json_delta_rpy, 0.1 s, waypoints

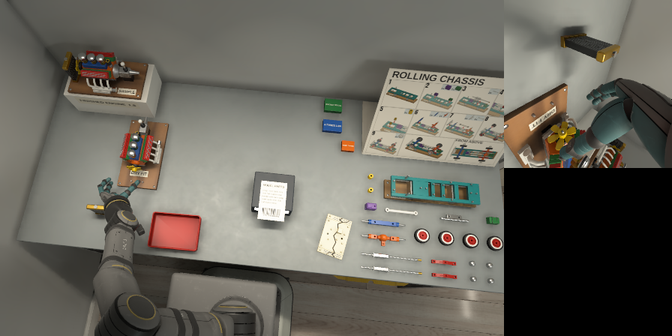R 407 372 87, 82 -13 -56, -2 97 -26, 79, tips 13 -7 104, 18 85 105, 4 86 105. Base. Camera 145 -33 1153, 31 3 -95, 11 -99 0

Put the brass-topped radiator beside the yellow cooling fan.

{"arm": {"position": {"x": -19.3, "y": 15.3, "z": 6.4}, "rotation": {"roll": -2.8, "pitch": 12.2, "yaw": -3.3}, "grip": 0.98, "thumb": {"thumb_x": 0.0, "thumb_y": 0.2, "thumb_z": 0.1}, "index": {"index_x": 0.0, "index_y": 0.1, "index_z": 0.0}, "middle": {"middle_x": 0.0, "middle_y": -0.2, "middle_z": 0.0}}, "base": {"forward": 0.2, "left": -0.9, "turn_left": 0.0}}
